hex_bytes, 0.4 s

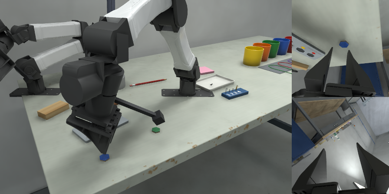R -469 251 629, 6 24 -97, 91 -42 -5, 75. L -97 337 435, -35 93 10, -16 5 -99, 36. Camera 374, -1 44 90, 100 1 0

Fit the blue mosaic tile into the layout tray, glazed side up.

8008008008008008000007F58728CA7F782C94984F
